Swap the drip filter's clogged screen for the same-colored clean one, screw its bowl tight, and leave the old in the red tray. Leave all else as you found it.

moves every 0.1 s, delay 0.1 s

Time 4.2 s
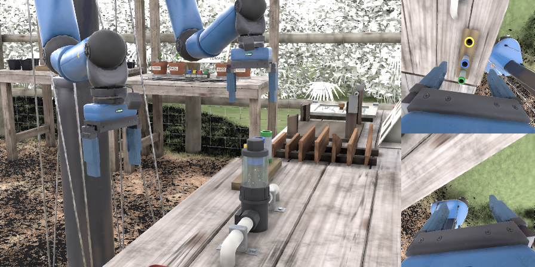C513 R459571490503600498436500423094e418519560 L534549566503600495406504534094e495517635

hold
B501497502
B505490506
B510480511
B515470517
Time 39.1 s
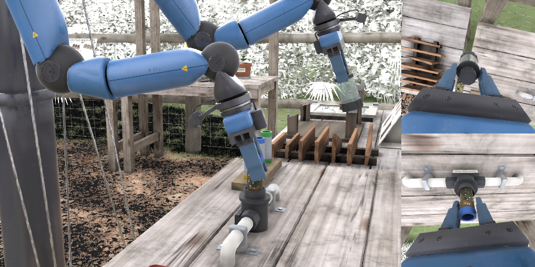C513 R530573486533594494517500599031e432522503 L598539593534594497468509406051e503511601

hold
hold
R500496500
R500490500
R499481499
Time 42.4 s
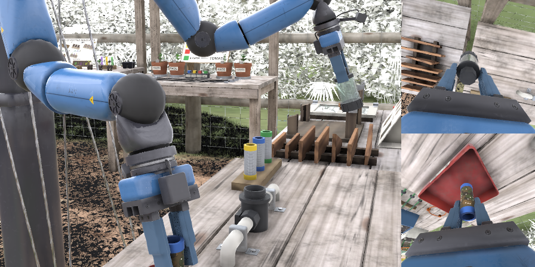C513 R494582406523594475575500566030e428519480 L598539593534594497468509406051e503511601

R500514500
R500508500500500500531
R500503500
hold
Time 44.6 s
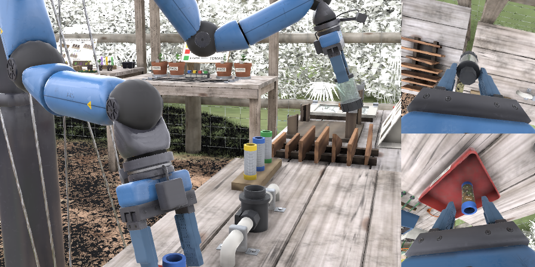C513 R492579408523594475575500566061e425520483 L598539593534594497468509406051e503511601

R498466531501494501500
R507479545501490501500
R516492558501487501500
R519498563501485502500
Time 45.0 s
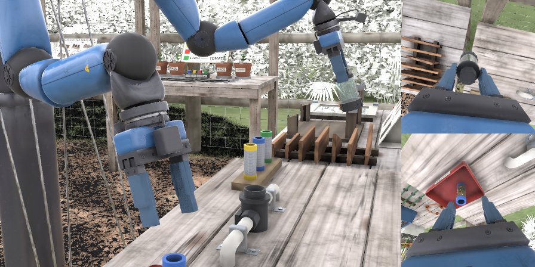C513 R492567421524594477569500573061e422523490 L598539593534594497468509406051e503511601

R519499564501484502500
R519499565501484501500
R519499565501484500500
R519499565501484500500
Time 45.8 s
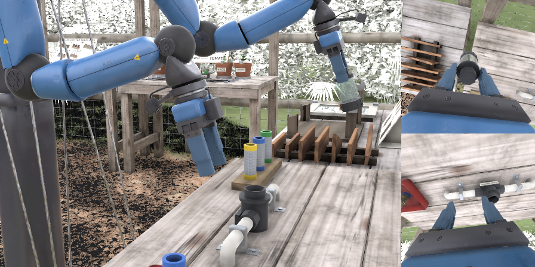C513 R509566476529595491529501596061e416526504 L598539593534594497468509406051e503511601

R519500565501485500500
R519500565501485500500
R519501565501485499500
R519501565501485499500
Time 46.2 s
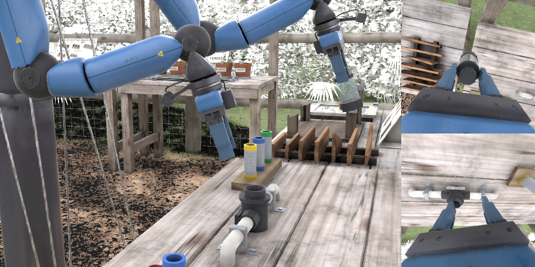C513 R518566508531595499504500600061e422525509 L598539593534594497468509406051e503511601

R519501564501485499500
R519501565501485499500
R519501565501485498500
R519501565501486498500
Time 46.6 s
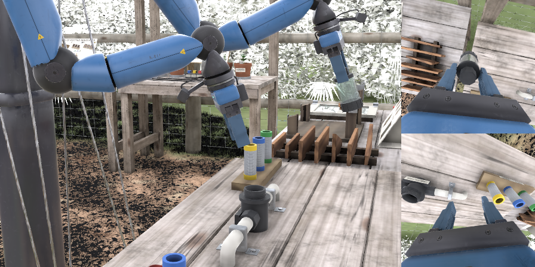C513 R526567536532595506482500598061e431522516 L598539593534594497468509406051e503511601

R518501563501486498500
R516501557501487498500
R513501548501490499500
R509500533500493499500
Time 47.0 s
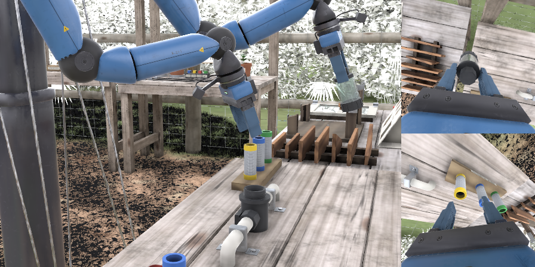C513 R532567559533594512465500594061e439518523 L598539593534594497468509406051e503511601

R506500520500495499500
R502500509
R500499503
hold
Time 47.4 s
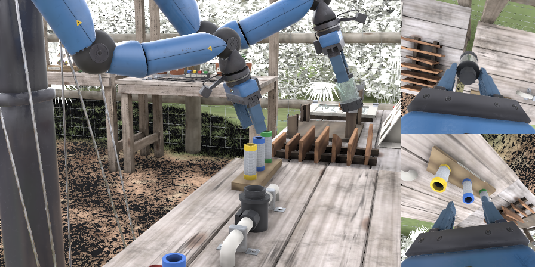C513 R535568569532594514458500591061e444515527 L598539594534594497468509406051e503511601

hold
R502504501
R504510502
R506517503
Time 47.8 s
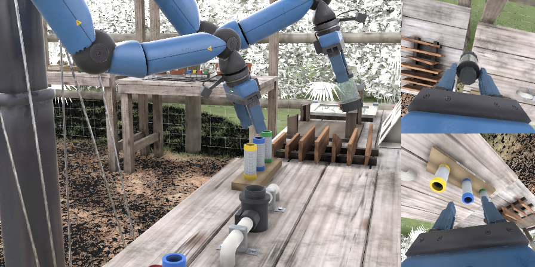C513 R536569570532593515458500591061e445514528 L598539593534594497468509406051e503511601

R508522503501500499500
R509525504
R508524504
R506518503
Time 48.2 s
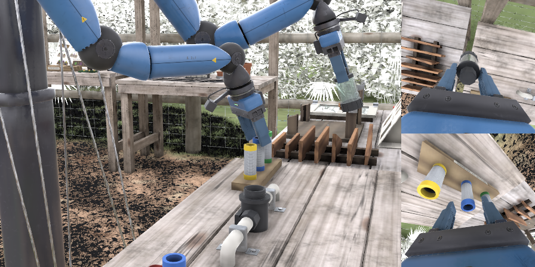C513 R539578571533593515458500591061e448512529 L598539593534594497468509406051e503511601

R504511502
R502505501
hold
hold
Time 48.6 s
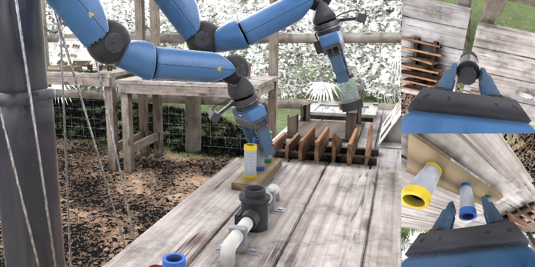C513 R541583572533593516458500591061e451510531 L598539593534594497468509406051e503511601

R499499499500500500460
R499500500500500500460
R500500500500500500460
hold
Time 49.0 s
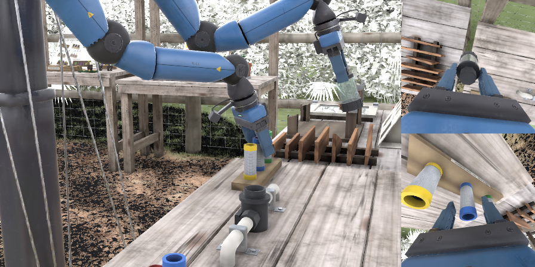C513 R541583572533593516458500591061e451510531 L598539593534594497468509406051e503511601

hold
R500499500500500500471
hold
hold
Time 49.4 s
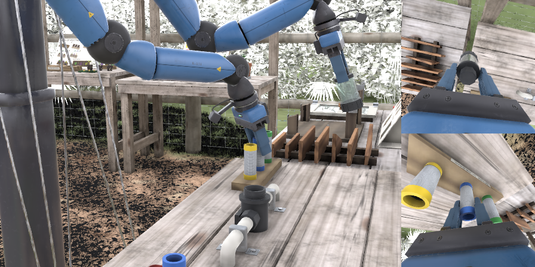C513 R541583572533593516458500591031e451510531 L598539593534594497468509406051e503511601

R499500500
hold
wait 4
R500493500
R500485500
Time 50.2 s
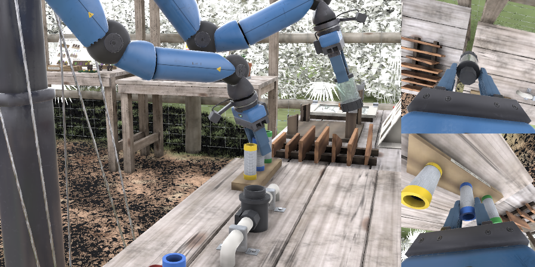C513 R541583572533593516458500591030e451510531 L598539593534594497468509406051e503511601

R500474500
R500464500
R499459499
R499459494500501500500
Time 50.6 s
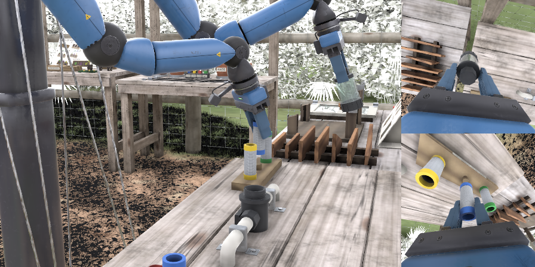C513 R541570572533593516458500591030e449511530 L598539593534594497468509406051e503511601

R497469478500505500500
R495481460500508501500
R493493447499510501500
R493499439499512501500
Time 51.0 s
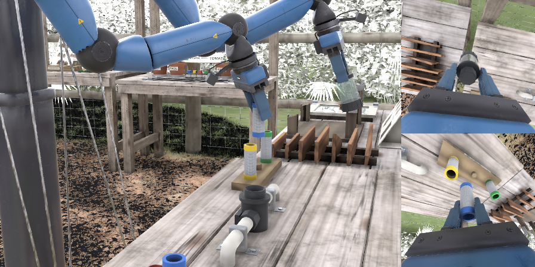C513 R540558560534593513466499594030e446514526 L598539594534594497468509406051e503511601

R492502436500513501500
R492502438500513501500
R492502438499513501500
R492502438499513500500
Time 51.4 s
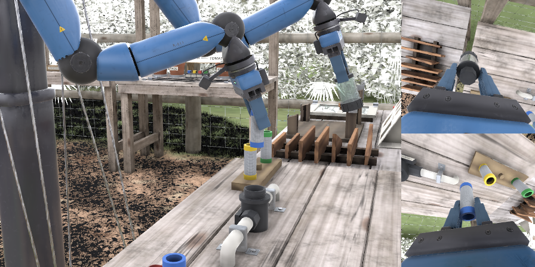C513 R536559532535594506484499599030e439519516 L598539593534594497468509406051e503511601

R492502438499513500500
R492501438499513500500
R492501439499512499500
R492502443499512499500
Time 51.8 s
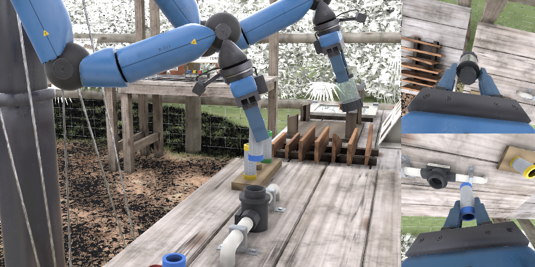C513 R533559505535594499504500600030e435521508 L598539593534594497468509406051e503511601

R494506454499510499500
R496509466500507499500
R498512482
R499513494499501500500
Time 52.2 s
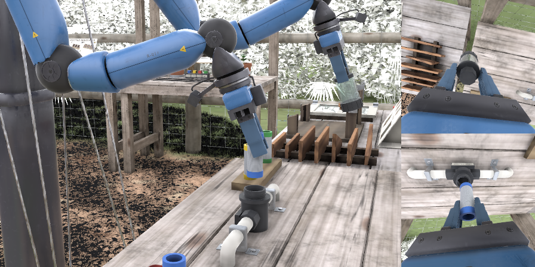C513 R531563487536593494517499599030e432522504 L598539593534594497468509406051e503511601

R499508499499501500500
hold
hold
R500500500
R500502501
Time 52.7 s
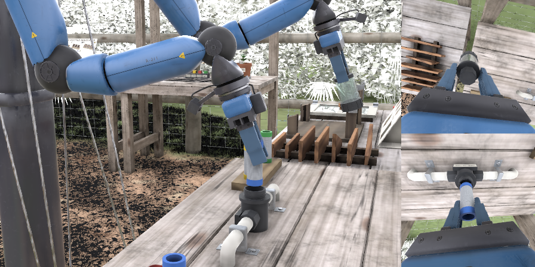C513 R530566486536593493517500598030e431522504 L598539593534594497468509406051e503511601

R500504501
R500505501
R500505500
R500506500
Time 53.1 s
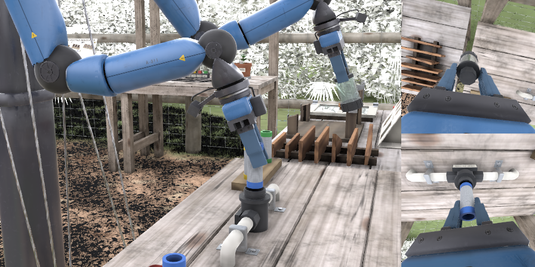C513 R531567486536593493517500598030e431522504 L598539593534594497468509406051e503511601

R500505500
R500505500
R499505500
R499505500
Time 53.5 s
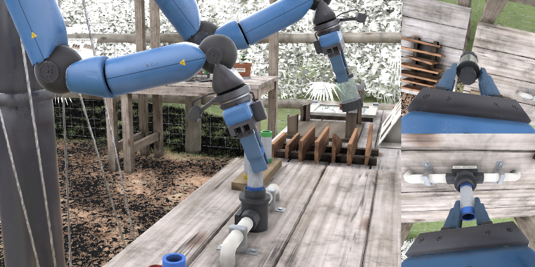C513 R531570486536593493517500598030e431522504 L598539593534594497468509406051e503511601

R500505500
R500505500
R500505500
R499505500
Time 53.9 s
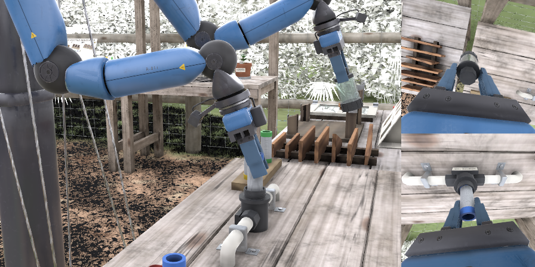C513 R531573486536593493517500598030e431522504 L598539593534594497468509406051e503511601

hold
hold
R500500500500500500532
hold
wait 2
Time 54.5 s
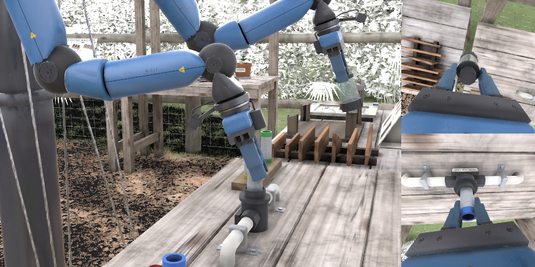C513 R531573486536593494517500598030e431522504 L598539593534594497468509406051e503511601

hold
hold
hold
hold
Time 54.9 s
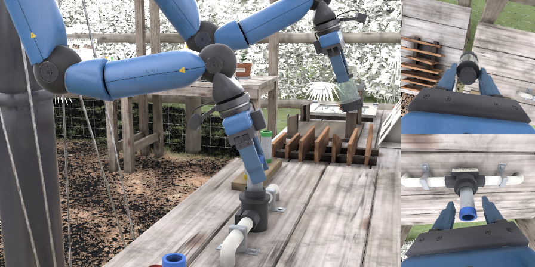C513 R531574486536593494517500598062e431522504 L598539593534594497468509406051e503511601

R499497500 L499500498
R497492501 L498500492500501500500
R493484501 L495499483500503500500
R488472502 L492499469501506501500
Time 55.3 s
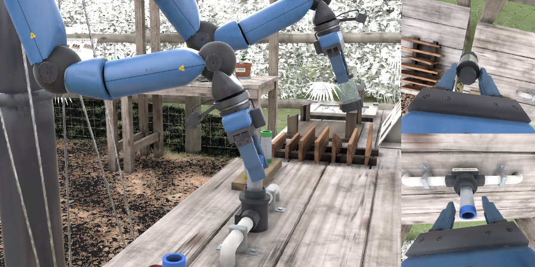C513 R530572486536593493517500598062e430522504 L598539592534594497467509406051e503511600

R484466498500501500500 L489499457501509501500
R481469487500504501500 L487499447500510501500
R478477472501507501500 L486499441500511501500
R476489456501511501500 L486499439500512501500
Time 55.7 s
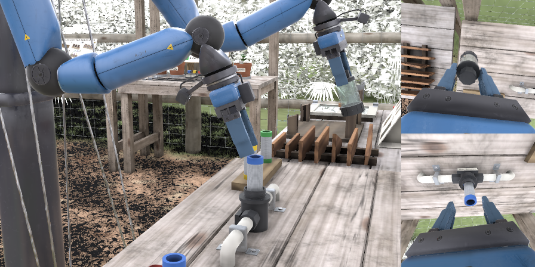C513 R523558483536593492521500598062e426524503 L593539571532595493454509412051e501511591

R475498445501514502500 L485499439500512501500
R475500441500515502500 L483500439500512501500
R475499441500515501500 L480500441500512501500
R475500441500515501500 L475500444501513502500
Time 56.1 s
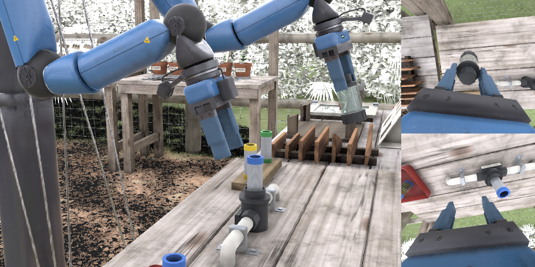C513 R513556462532594487538499592062e424524500 L587539547529595489440509420051e501510584

R476500445499515500500 L470500447502513502500
R478500451499513500500 L464501451502513502500
R482499461499510500500 L458501455503512503500
R489499474499507500500 L453501459504512504500
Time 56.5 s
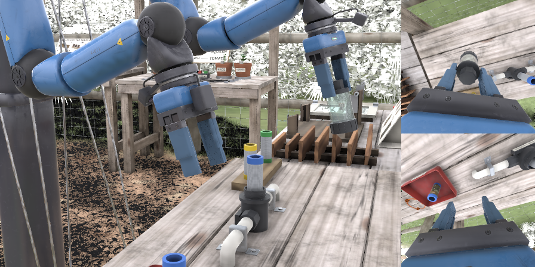C513 R503557438528594481557499582062e423523494 L574540523524596487426509434051e497509574

R494500486500504501500 L451501462504512505500
R497500494 L450502465504512505500
R499499499499501500500 L449502466504512505500
L449502466503512505500
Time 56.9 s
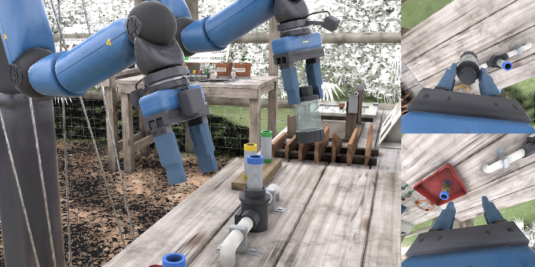C513 R500556431527594479562500578062e424523491 L553541506516598489414508449051e490509566

L451501467503512505500
L457501471503511504500
L468503477502508503500
L482507487502504503500
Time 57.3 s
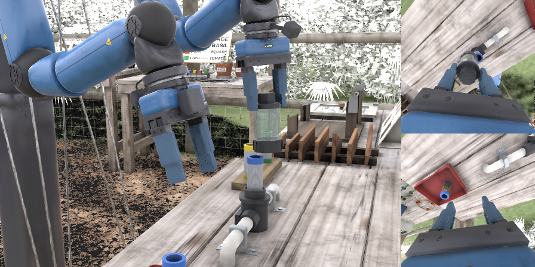C513 R500556431527594478563500578062e424523492 L532541492507599493406504465051e484507558

L493507495
L499504499500500501500
hold
hold
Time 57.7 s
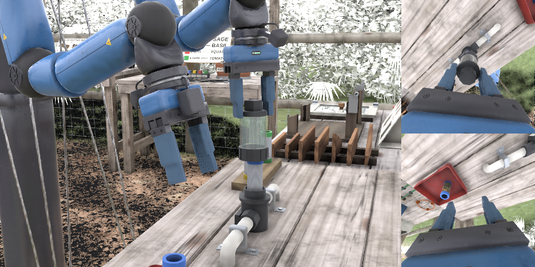C513 R500556431527594478563500578062e424523492 L527544488504600494405502469051e483506556

hold
L500503498501500500500
L501508497502500501500
L501513497503500501500
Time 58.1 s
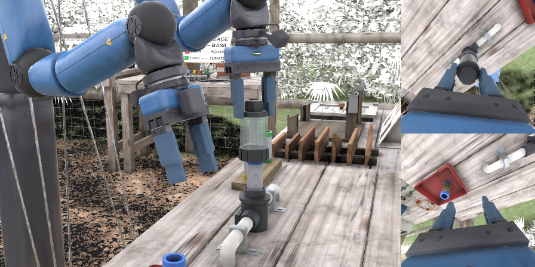C513 R500556431527594478563500578062e424523492 L527545488504600495405502469051e483506556

L502517498
L501518499501500500500
L500518500
L499514500
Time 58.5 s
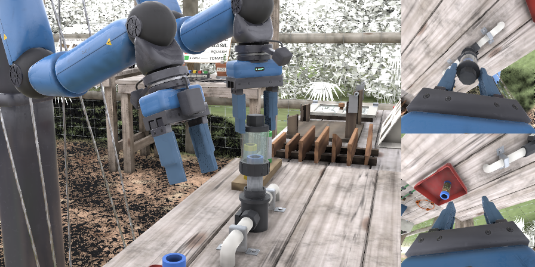C513 R500556431527594478563500578062e424523492 L528552486503600498405502469051e484505554

L499510501
L500505500
L500502500
hold
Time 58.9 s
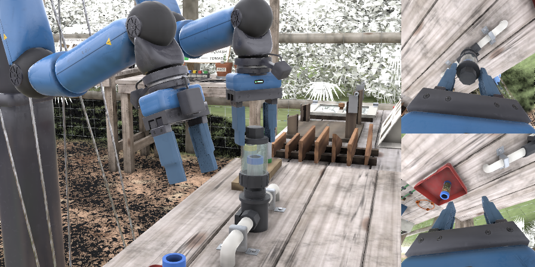C513 R500556431527594478563500578062e424523492 L528557486503600498405502469051e483505555

hold
hold
L500501501
L501504500
L501505500
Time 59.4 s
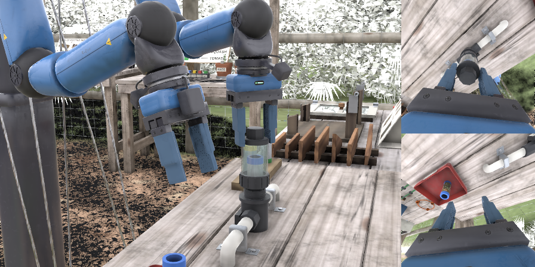C513 R500556431527594478563500578062e424523492 L528558486503600498405502469051e483505555

L500505500
L500506500
L499505500
L500503500
